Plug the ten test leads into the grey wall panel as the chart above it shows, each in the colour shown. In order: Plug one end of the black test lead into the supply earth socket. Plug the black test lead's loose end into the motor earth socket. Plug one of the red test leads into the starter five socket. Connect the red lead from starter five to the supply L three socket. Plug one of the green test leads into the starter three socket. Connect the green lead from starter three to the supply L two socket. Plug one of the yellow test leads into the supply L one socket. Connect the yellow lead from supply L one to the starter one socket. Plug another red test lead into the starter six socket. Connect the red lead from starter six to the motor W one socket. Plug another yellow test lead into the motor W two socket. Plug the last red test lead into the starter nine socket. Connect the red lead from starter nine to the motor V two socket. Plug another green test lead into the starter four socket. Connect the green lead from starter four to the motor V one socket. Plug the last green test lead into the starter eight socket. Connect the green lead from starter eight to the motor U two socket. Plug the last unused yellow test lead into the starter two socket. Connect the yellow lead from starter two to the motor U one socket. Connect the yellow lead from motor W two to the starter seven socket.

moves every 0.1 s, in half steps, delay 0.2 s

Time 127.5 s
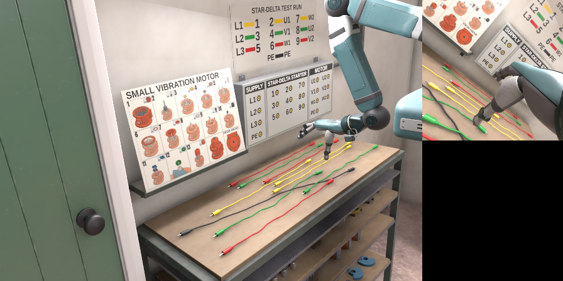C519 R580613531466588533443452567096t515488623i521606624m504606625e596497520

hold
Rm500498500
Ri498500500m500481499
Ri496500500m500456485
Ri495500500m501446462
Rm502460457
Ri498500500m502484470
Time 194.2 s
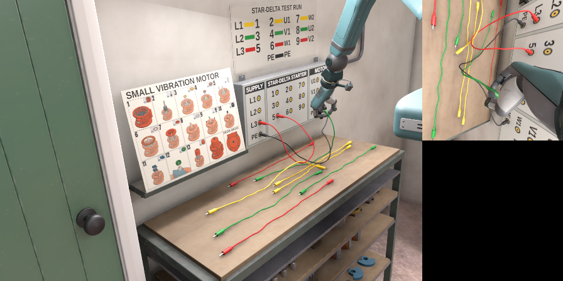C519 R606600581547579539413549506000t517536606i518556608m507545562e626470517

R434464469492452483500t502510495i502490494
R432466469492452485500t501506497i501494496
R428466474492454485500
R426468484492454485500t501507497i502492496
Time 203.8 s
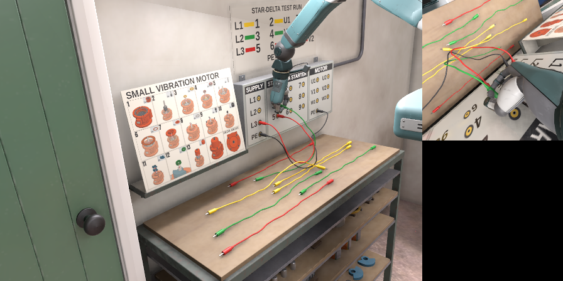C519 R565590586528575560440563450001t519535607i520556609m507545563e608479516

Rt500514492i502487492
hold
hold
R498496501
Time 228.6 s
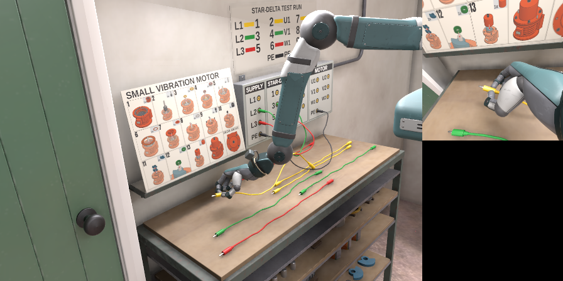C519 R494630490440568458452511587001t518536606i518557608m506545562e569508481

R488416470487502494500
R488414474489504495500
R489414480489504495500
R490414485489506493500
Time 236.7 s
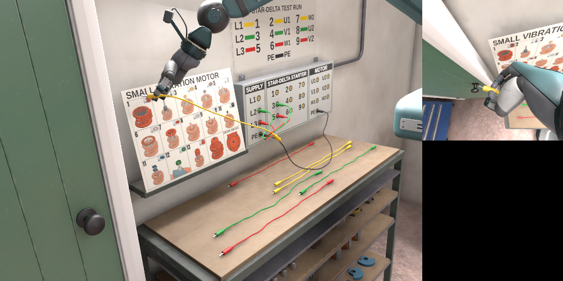C519 R461543452449561439465550579001t518536606i518557608m506545562e586474461

R492498492499498502500
R492498492
R492498492500498500500
R492498492
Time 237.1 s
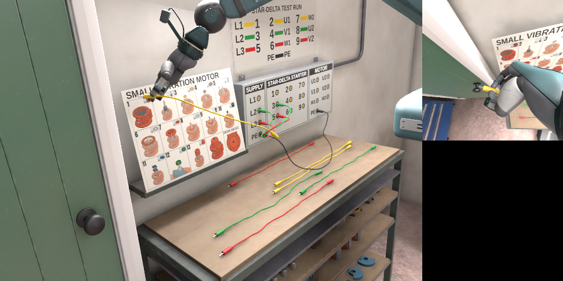C519 R459543450449561439464550579001t518536606i518557608m506545562e584476461

R492500492
R491500493
R491498493500498500500
R493498494
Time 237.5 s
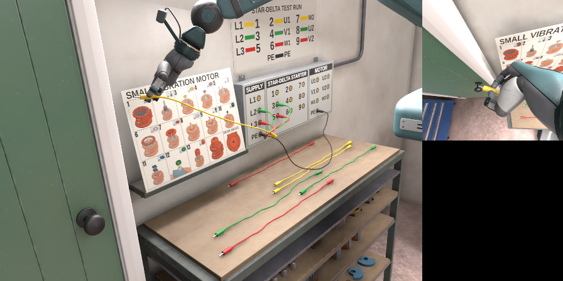C519 R457542448450561438464550579001t518536606i518557608m506545562e583477460

R494498492
R492500492
R492500492500498500500
R491498493
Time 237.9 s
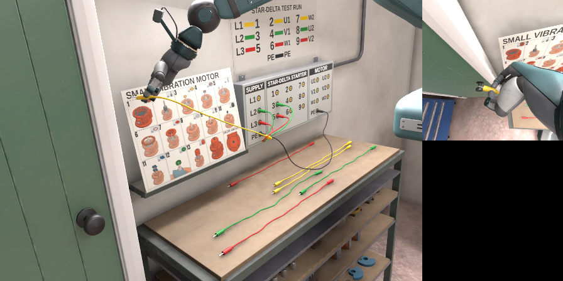C519 R456542447451561438463550578001t518536606i518557608m506545562e582479460

R492498492
R492498492
R492498492
R492498492500498500500
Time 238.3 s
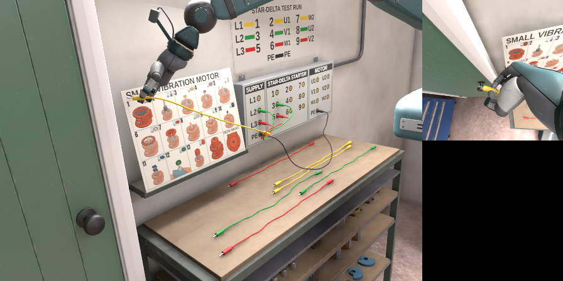C519 R454542445451561438463550578001t518536606i518557608m506545562e580481459

R493498494
hold
hold
hold
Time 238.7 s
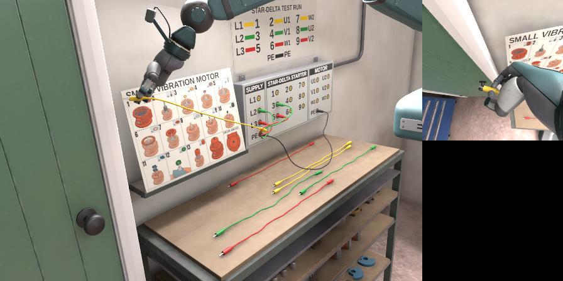C519 R453542444452561437462550578001t518536606i518557608m506545562e579483459

hold
hold
R499500502
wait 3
R501500498
R498500493499500502500t502505498i501495498
R496502491499498504500
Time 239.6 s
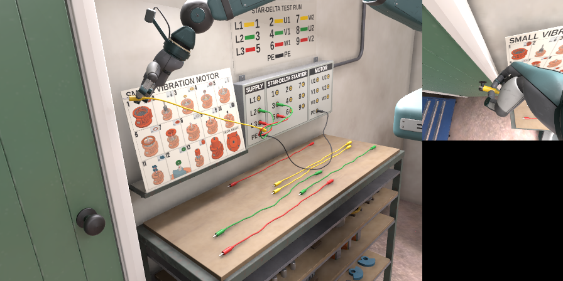C519 R452542444452561437462550578001t518536606i518557608m506545562e579483459

R497502489
R497502489499498502500
R497502489499498502500
R496502491501498504500
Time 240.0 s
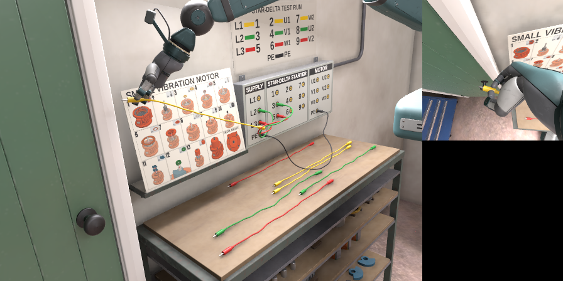C519 R452542441451560437460549577001t518536606i519557608m506545562e579483458

R496500491
R497500489499498502500
R497502489499498502500
R497502489499498504500
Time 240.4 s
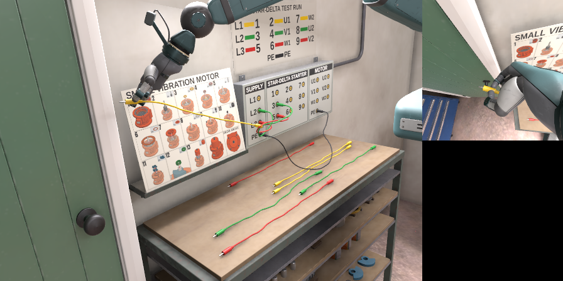C519 R451543439451559436458548577001t519536606i519557608m506545562e578484457

R497502489
R497500489499498502500
R496502491499498502500
R496502491499498504500
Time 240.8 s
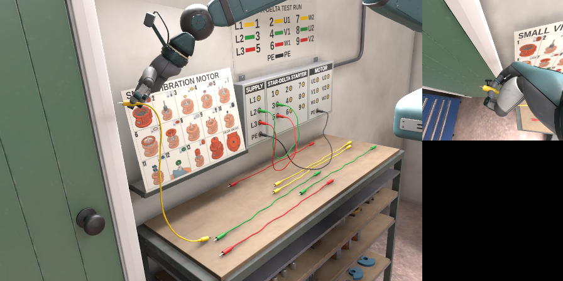C519 R450543437450558435456548576001t519536606i519557608m506545562e578485456

R499502489
R499502489499498502500
R496502491499498504500
R496502491
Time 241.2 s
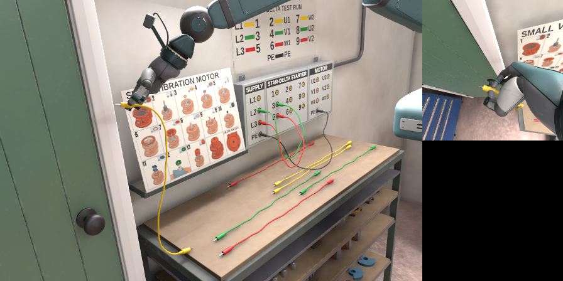C519 R449544434450557435455547576001t519536606i519557608m506545562e578485455

R497502489499498502500
R497502489499498502500
R497502489499498504500
R497502489
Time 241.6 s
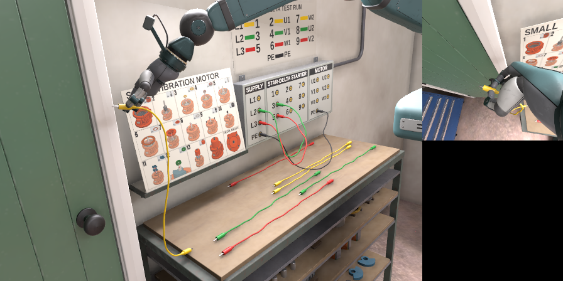C519 R448544432449555434453546575001t519536606i519557608m506545562e577486454

R499502489499498502500
R499502489499498502500
R497502489499498504500
R496500491
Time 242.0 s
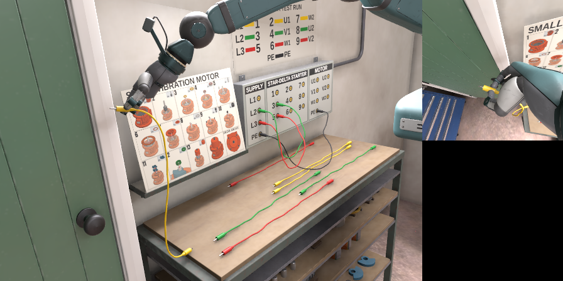C519 R448545429449554433451545574001t519536606i519557608m506545562e577486453

R496502491499498502500
R498502491499498502500
hold
hold
